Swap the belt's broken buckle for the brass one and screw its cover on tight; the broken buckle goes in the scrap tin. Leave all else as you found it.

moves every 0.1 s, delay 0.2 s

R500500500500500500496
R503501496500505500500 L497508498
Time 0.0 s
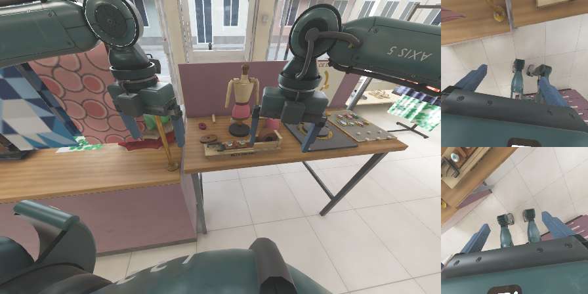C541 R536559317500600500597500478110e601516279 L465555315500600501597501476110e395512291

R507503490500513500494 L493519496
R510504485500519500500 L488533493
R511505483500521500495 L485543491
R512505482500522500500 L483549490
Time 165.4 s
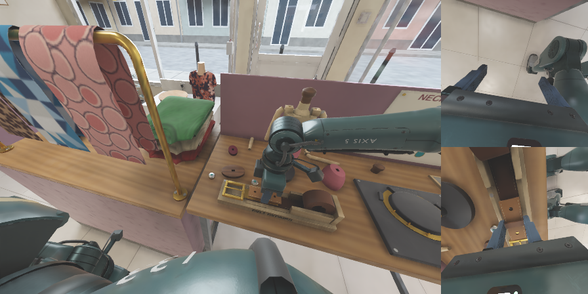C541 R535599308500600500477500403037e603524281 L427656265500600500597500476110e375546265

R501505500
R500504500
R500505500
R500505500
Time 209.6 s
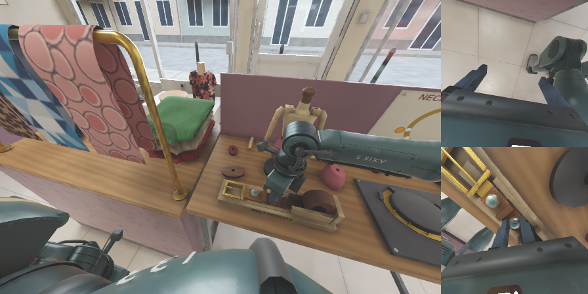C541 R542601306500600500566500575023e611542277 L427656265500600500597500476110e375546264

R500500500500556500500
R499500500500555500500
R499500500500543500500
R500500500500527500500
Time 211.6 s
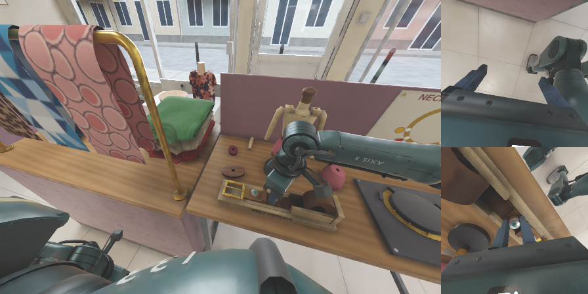C541 R542601306500600499426499433023e611544277 L427656265500600500597500476110e375546264

R500501500500557500500
R500501500500555500500e500499500
R500501500500542499500
R500501500500528499500
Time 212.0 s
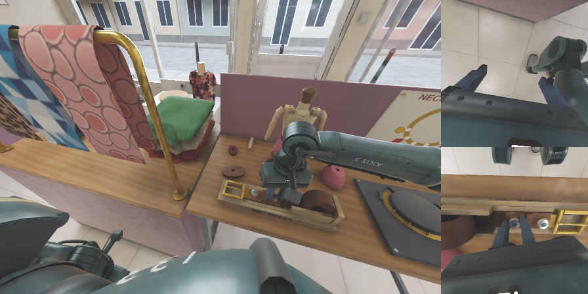C541 R542601306499600500400500509023e612546276 L427656265500600500597500476110e375546264

R500501500500521499500
R500501500500519500500
R500501500500519500500
R500501500500522499500
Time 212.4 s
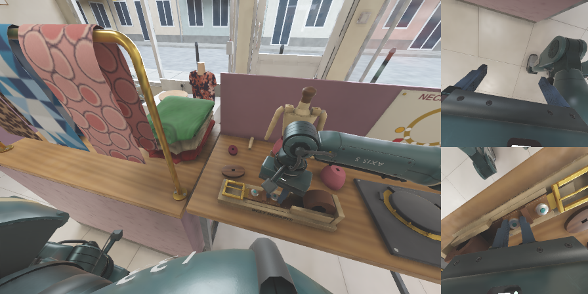C541 R542601306500600500416500554023e612545277 L427656265500600500597500476110e375546264

R500501500500534499500
R500501500500546500500
R500501500500543500500
R500501500500530500510
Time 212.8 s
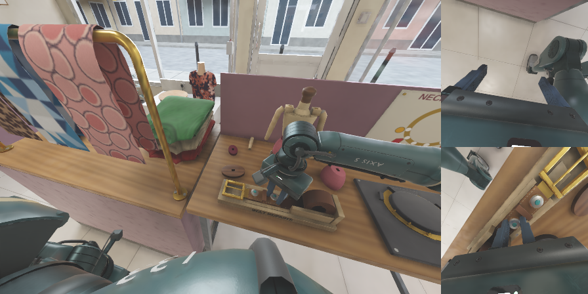C541 R542601306500600500440500580023e611546277 L427656265500600500597500476110e375546264

R500501500500516500507
R500501500
R500500500500501500500
R500499500500499500500
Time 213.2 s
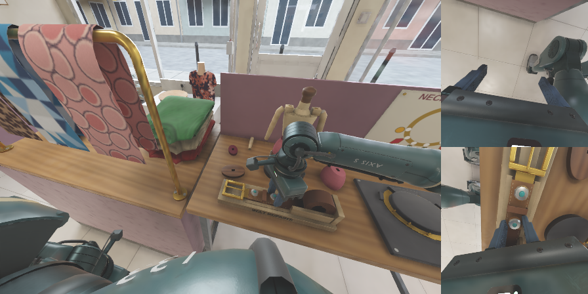C541 R542601306500600500481500598032e611547277 L427656265500600500597500476110e375546264

R500495500500493500500
R500491500500484500500
R500493500500467500500
R500497500500451500500
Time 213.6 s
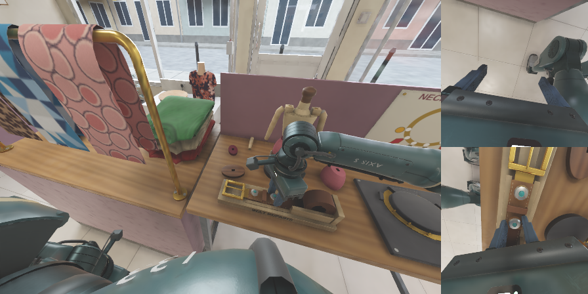C541 R542600306500600500480500598030e611547277 L427656265500600500597500476110e375546264

R500500500500443500500
R500500500500440500500e500496500
R500500500500441500500
R500500500500441500500
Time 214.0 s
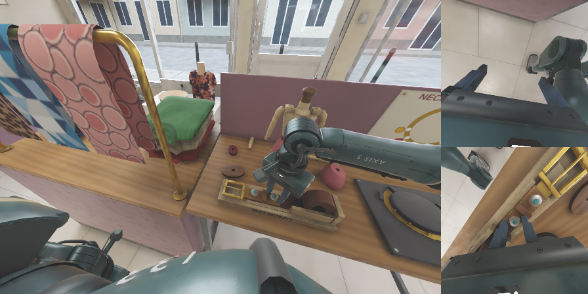C541 R542598306500600500426500567030e611546277 L427656265500600500597500476110e375546264

R500501500499440500500
R500500500499440500500
R500500500500441500500
R500500500500441501500
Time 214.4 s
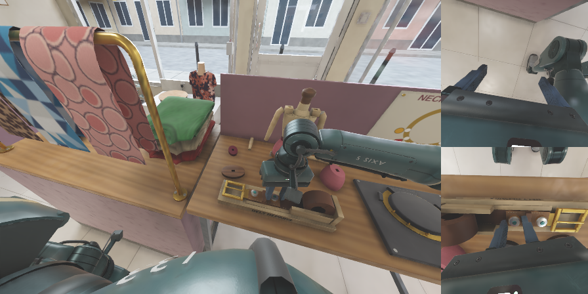C541 R542599306500600500401500488030e611545277 L426656265500600500597500476110e376546265

R500500500500441501500
R500500500500441500500
R500500500500440500500e501495500
R500500500499441500500
